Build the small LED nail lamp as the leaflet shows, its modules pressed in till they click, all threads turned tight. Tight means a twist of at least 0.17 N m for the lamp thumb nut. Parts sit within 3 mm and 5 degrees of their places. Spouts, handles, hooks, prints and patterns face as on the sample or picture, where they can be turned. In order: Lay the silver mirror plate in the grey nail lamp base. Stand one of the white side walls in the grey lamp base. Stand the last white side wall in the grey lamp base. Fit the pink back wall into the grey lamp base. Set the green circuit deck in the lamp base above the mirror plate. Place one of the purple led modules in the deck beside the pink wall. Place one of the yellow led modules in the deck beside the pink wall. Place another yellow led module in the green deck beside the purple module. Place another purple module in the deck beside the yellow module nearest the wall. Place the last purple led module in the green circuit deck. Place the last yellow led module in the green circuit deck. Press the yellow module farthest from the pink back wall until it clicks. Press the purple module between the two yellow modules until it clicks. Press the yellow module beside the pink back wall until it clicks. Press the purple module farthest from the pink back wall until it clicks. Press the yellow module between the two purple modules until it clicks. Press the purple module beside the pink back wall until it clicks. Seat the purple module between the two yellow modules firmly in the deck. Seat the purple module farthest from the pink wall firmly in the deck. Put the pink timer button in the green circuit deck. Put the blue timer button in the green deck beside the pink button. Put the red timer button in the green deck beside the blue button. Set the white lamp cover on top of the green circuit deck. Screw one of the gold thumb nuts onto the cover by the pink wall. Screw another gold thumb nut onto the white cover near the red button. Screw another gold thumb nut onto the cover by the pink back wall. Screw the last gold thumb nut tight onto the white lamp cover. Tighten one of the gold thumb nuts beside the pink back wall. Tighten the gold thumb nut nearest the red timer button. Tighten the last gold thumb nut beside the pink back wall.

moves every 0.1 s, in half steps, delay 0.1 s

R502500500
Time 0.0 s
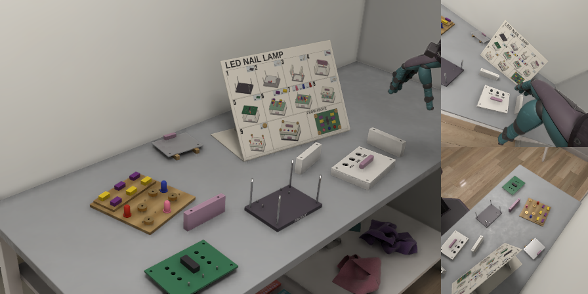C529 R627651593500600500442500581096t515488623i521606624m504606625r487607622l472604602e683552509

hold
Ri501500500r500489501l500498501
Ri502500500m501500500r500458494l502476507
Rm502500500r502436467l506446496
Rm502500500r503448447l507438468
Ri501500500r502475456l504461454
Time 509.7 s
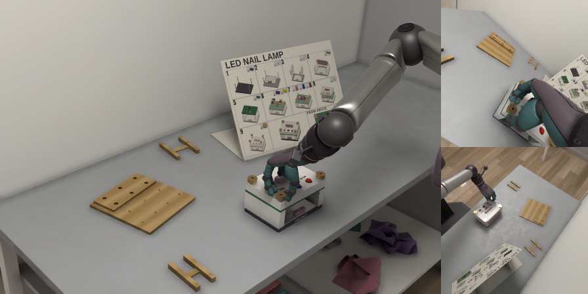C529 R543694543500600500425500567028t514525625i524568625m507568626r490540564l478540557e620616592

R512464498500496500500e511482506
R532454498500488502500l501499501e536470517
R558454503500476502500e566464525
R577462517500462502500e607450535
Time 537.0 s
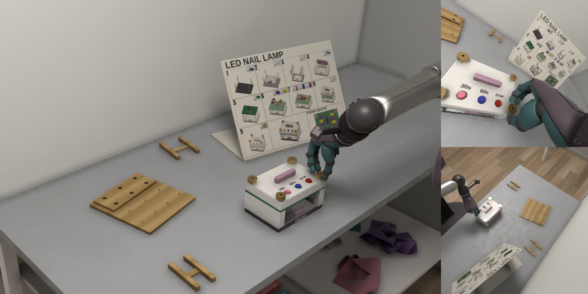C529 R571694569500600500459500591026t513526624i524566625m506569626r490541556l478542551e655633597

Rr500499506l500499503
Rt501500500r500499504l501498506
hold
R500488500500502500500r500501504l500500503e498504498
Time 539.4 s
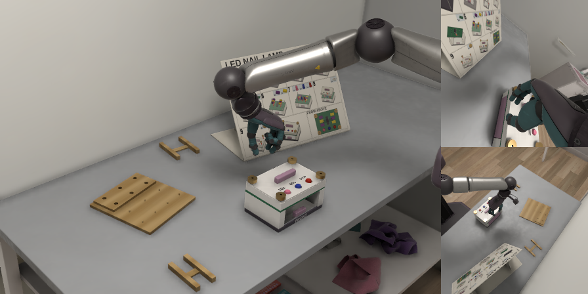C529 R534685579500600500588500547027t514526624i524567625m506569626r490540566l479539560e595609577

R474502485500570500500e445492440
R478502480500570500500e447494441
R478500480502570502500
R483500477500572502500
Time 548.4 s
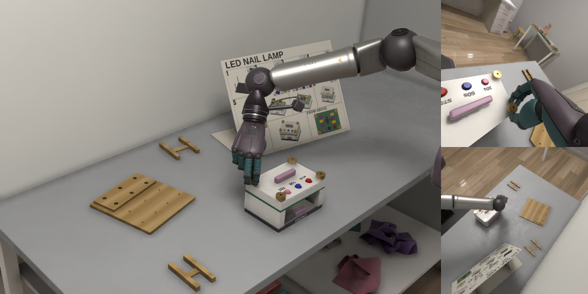C529 R528695562500600499479499402015t509533624i524562625m505564625r490542556l478542551e615619590

R506490499t500498500i500502500m500502500
R506490499t500496500i500504500m500504500
Rt504494500i500506500m500505500r500499502l501500502
Rt506494500m501505499r500497503l501498503
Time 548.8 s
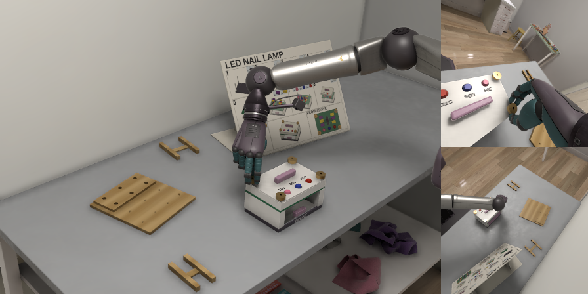C529 R529694561500600499479499402022t508529624i524564625m505567625r491542557l478541552e616619590

Rt506497500m501501500r499499506l501499505
Rm501498500
Ri499500500r500500503l500500502
Rr500500502l500500502
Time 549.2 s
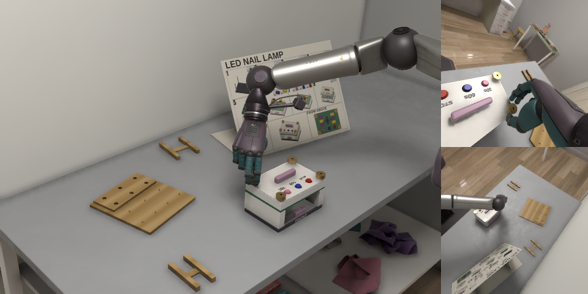C529 R529694561500600499479499402029t514525624i524568625m506569625r490540563l479539557e616618590

R500498500502476500500r500500502
R494498499502436500500r500500502l500500502
R489498498502398502500r500500502
R491498498500374500500
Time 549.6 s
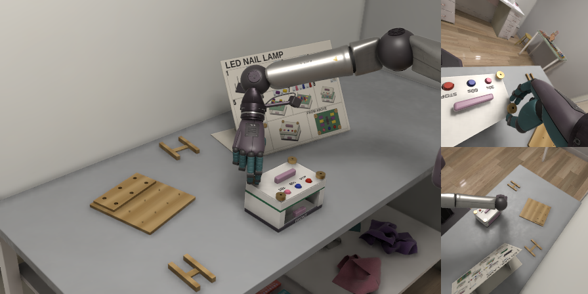C529 R528694562500600500497500400028t514525624i523568625m506568625r490540565l478539559e612619588

R497500496500388500500t501510500i500490500m500495500
R501504496500426498500
R504506497i501500500m500495500
Rt500498500i500502499m500495500
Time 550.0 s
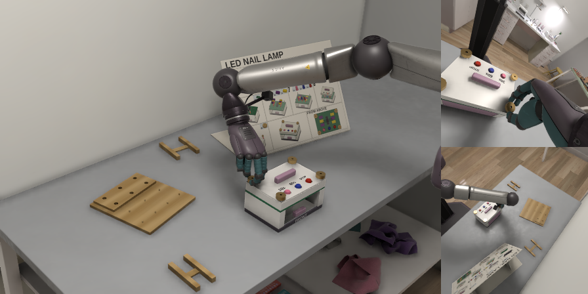C529 R527695561500600500550500413019t515530625i524564626m506564625r490540566l478539559e595619576

R504504501500506500500t500504499i499494498m500498499
R506502501500524500500t501513496i498487497m500494497r500500498l501500499
R509500504500546500500t503524492i498485497m499491496r500500497l501500497
R511500504500562500500t504527490i498485496m499490496
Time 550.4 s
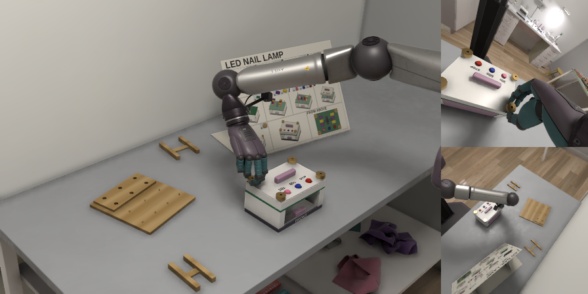C529 R527695561500600500549500413018t514530624i524564625m506562625r490540566l478539559e595620576

R513500504500574500500r500500497
R513500502500580500500t508526490r500500497l501500498
R510500500500580500500m500489495l501501498
R508500498500572500500t513525491r500500497l500501498
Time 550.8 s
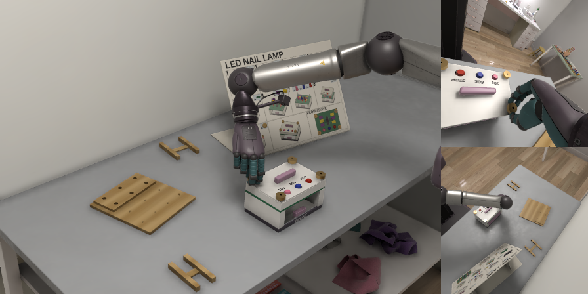C529 R528695561500600501509501400014t507532623i525560626m505562625r490540561l479539556e605620584

R508498498498556500500t516525491l500500498
Rt517525491r500501497l500500498
R506500499500518502500
hold
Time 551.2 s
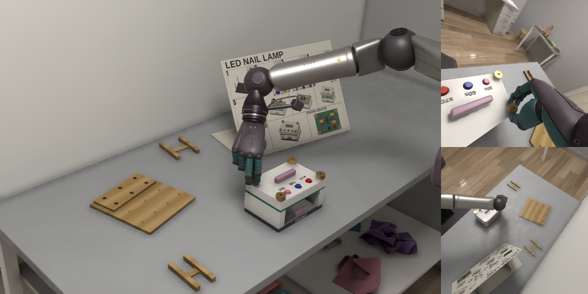C529 R528695561500600500481500402015t509532624i525559625m506564625r490540558l479540553e614619590

R506500499500504500500t515526490i497490496m500486494r499501498l500501499
hold
hold
R506496499t511520493i498492497m499489495r500501500
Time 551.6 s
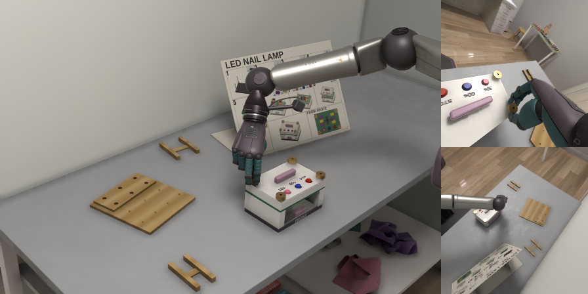C529 R528695561500600500480500402015t511531624i524560625m507564625r490541557l478541552e615619590

R506492499t503507498i499497499m499496498r501500500
R506490499t499499500i500501500m500501500
R504490499t499497500i500503500m500503500r500499500
R504490499t500495500i500505500m500505500
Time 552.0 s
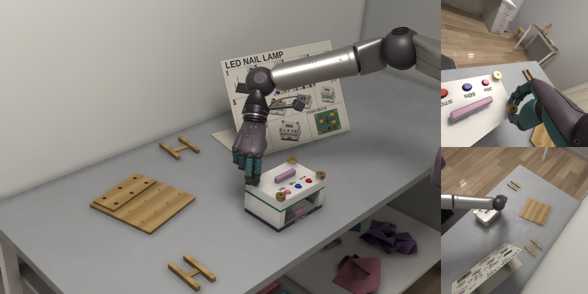C529 R529695561500600500480500402019t510529624i524561625m506565625r491541557l478541552e615618590

Rt503495500i500508500m500505500r499500503l500498502
Rt504497500i500505500m500502500r500499504l500498506
Rt504499500m500499500r500502505
Rt503501500r500500505
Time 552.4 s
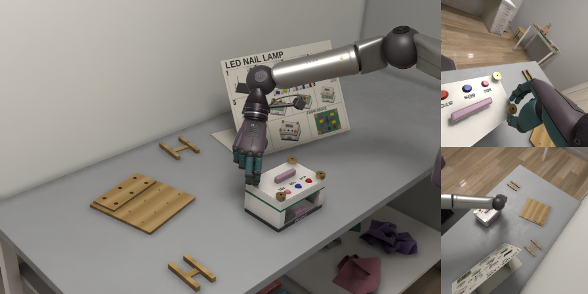C529 R529694561500600500479500402029t512525624i524568625m506570625r490541559l478539554e616618590

Rr500500504
R498498500500480500500r500498503l501500502
R492500502500442500500r500500502
R490500500500408500500r500500502
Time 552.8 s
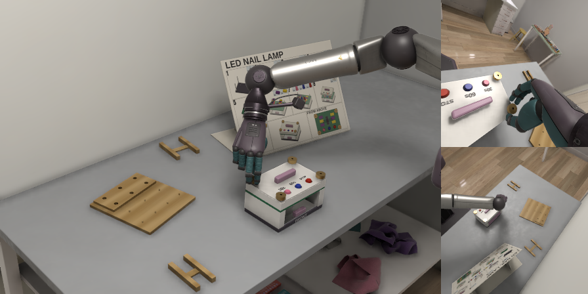C529 R529694562500600500484500401027t515526624i524568625m506568625r490540565l479539559e615618590

R493500497500386500500
R497500496500398500500t500510500i500495500m500495500
R502504498500432500500
R504506499t500504500i500495500m500495500
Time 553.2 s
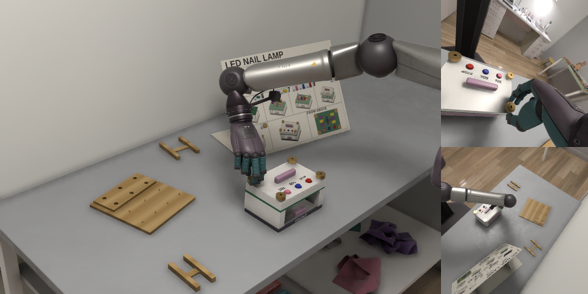C529 R527694561499600500539500408021t515530624i524566626m506566625r490540566l479539559e599619580

R504506501t500498500i499500500m500495500
R504504499500504500500t501506498i499496499m500498499
R504502501500522500500t502517495i498492498m500494497r500500497l500500498
R507502503500542500500t503526491i498488496m500491495
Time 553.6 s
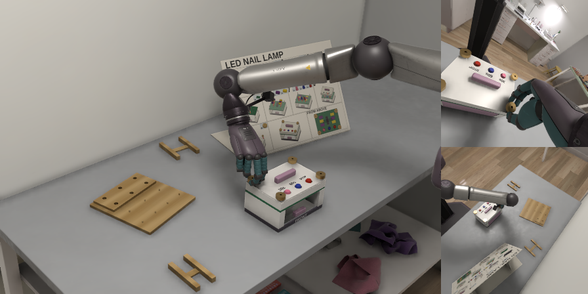C529 R527695561500600500545500411018t515530624i524565626m506563625r490540566l479539559e595620576

R511500502500558500500t503527490i498487496m499489495r500500497l501500497
R513500502500568500500r500500497l501501497
R512500500500574500500t506525490r500500497
R510498498500572500500t509525491r500500497l500500498
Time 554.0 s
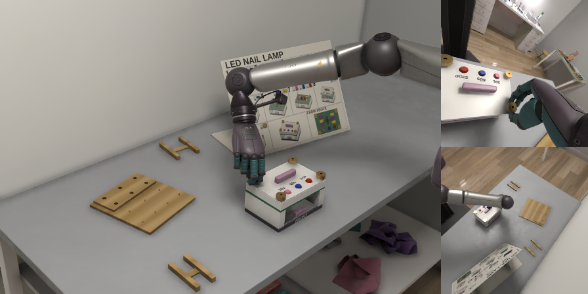C529 R528695562500600501521501402015t510533624i524563625m505562624r490540563l479539556e603620582

R507498496498564500500t512525491r500500497l500500498
R507498496498550500500
Rt515525491r500501497l500501498
hold
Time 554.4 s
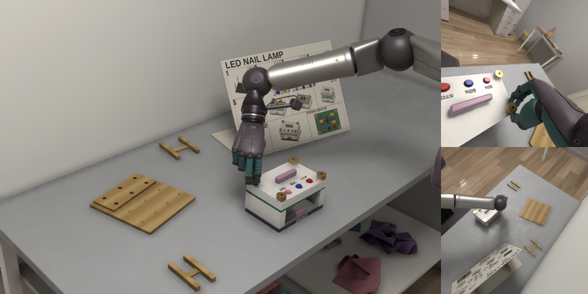C529 R528695562500600500486500401014t507533623i524562625m505563625r491540559l479540554e613619589

Rt517525490l500501498
Rr499501499
hold
R504498499500502500500t514519494i498492497m500491497
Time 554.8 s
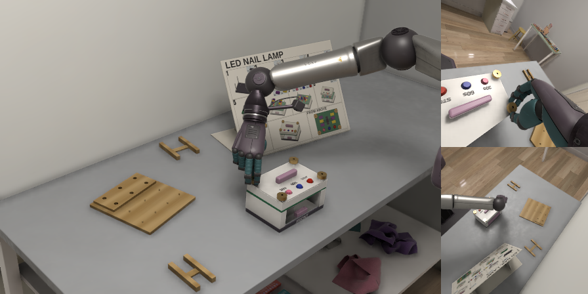C529 R528695562500600500480500402014t508533623i524562625m505563625r490541557l478541551e615618590

R504496499t504506499i499497499m500497499r501500500
R504492499t499499500i500501500m500501500
R504490499t499497500i500503500m500503500
R502490500t500495500i500505500m500505500
hold
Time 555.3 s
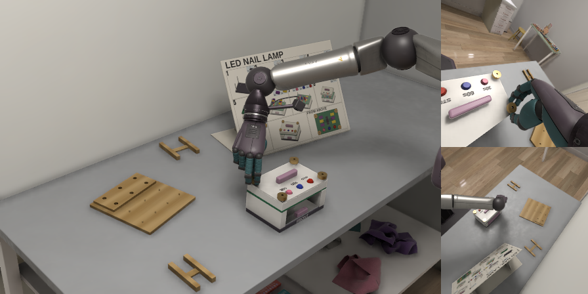C529 R529695561500600500479500402018t506531623i525564625m505565625r491542557l479541551e615618590

Rt501496500i500502500m500501500r500499501l500500501
R502496500t504498500r499500503l501498503
Rt506498501i499500500m501500500r499499503l500498505
Rt506499501r499499507
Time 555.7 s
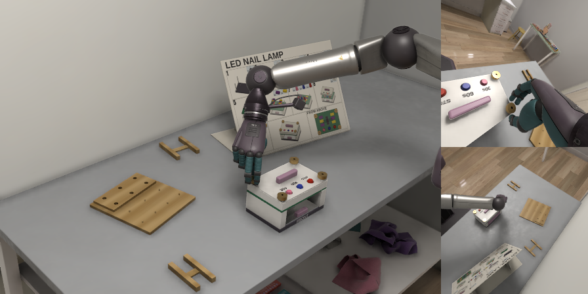C529 R529694561500600500479500402026t508527623i524568625m505567625r491541558l479541552e615618590

hold
R502500500500480502500t503500500l500500502
R500500500502442502500r500500502
R500500500502408500500l501500502
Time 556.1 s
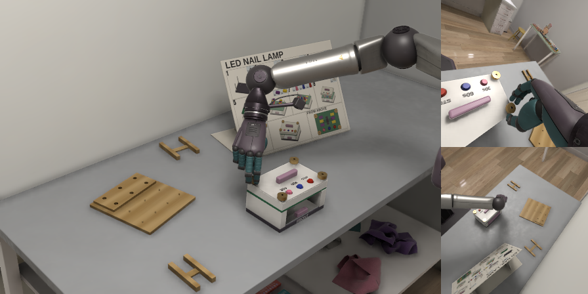C529 R529694562500600500481500402027t514525624i524568625m506568625r490540565l478539557e615618590

R500498498502386500500
R502500498500398498500t500508500i500491500m500495500l501500502
R502504498500432498500t500510500
R504508499t500504500i500501500m500495500l500500501
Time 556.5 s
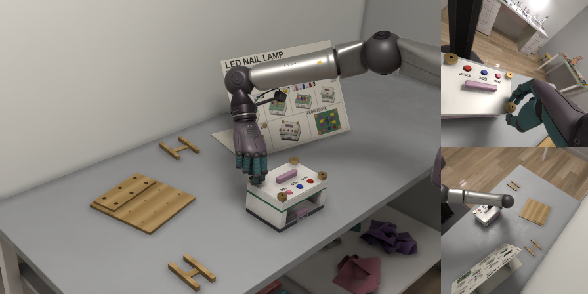C529 R528694562499600501533501406025t515527624i524567625m506567625r490540566l479539559e601619581

Rt500499500i500503499
R504506501500506500500t501510497i499492498m500496498l500500499
R504502501500522500500t502520493i498486497m499492496r500500497l500500497
R509500502500542500500t503528489i498483495m499488494l501500497
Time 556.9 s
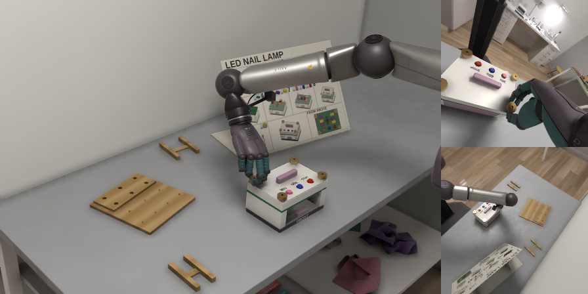C529 R528695561500600501546501411019t515530624i524565625m506564625r490540566l479539559e597619577

R511500502500558500500i498485495m499489495r500500497
R511498502500568500500t504526490r500500497l501501497
R510498500500574500500t506526490i497487496m500488496
R510498498498572502500t509526490i497488496m500487495r500500497
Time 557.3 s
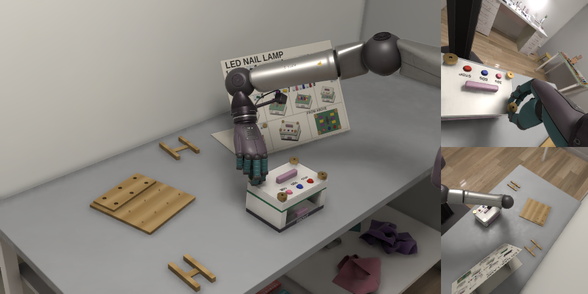C529 R529695562500600501526501403015t512532624i525561625m505563624r490540563l479539556e604619583

R508498498498566502500t511526490i497489496r500501497l500500498
R506498499498550502500t514526490l500500498
hold
R504498499500516500500t518526490m500485494r500501498l500501498
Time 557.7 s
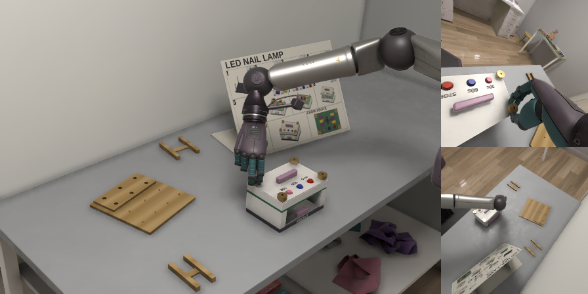C529 R529695562500600501489501401014t506533623i524559625m506565625r490540559l479540553e615618590

hold
Rt519526490m499485494
Rt520527489r499501499l500501499
Rt515520493i498492497m499488495l500501500
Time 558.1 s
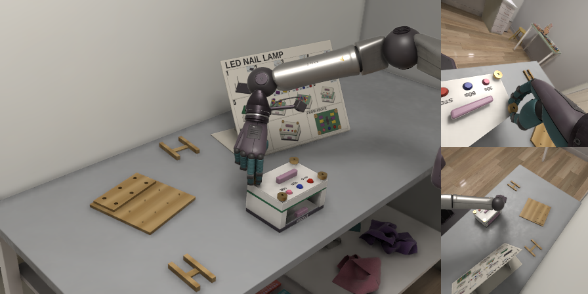C529 R529695561500600500480500402014t507532623i524559625m507565625r490541557l478541551e616618591

R504494499t500507498i499497499m501496499r500501500l500500501
R500492502t486495500i501503500m501501500r501499501l500499500
R499490504t485490501i501506501m501504500
R496490503t489490501i501508501m501505500
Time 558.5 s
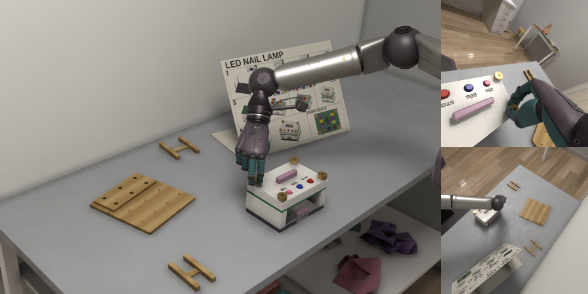C529 R530695561500600500479500402008t522537623i523557624m506565625r490542557l478541551e617618591

R500492500t495492500i500507501m500504499r500499502l500500501
R502494498t502495501i499506501r499501505l501499505
Rt504498500m499498500r499500505
Rt505501500i500501500
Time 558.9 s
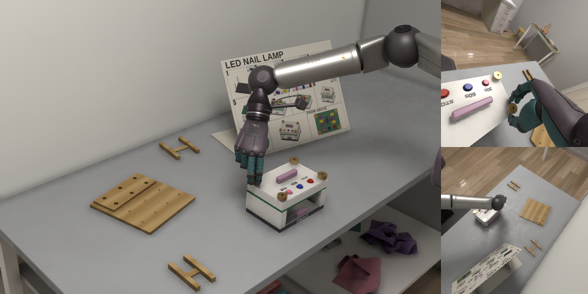C529 R530694562500600500479500402029t510525624i524566625m507571625r491540559l478540553e617617591

R502498500t503501500r500500502l500500502
Rr500500502l500500502
R505488497t501488500i500513500m500512500r500500502
R511472492t501484500i500517500m500516500r500500502l500500502
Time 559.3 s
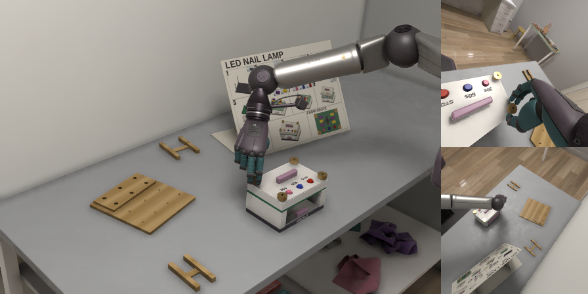C529 R530694562500600501479500402028t514525624i524568625m506568625r490541564l478540557e617617591

R517450484r500500502
R524428479
R529412474l501500501e532456516
R532404469e533450514
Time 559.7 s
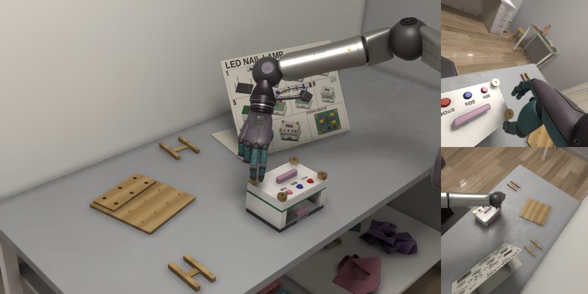C529 R532686559499600501479501402059t515510624i524584625m506584625r490541566l478540559e619613592

R531406471
R529416472
R524432477
R521450482
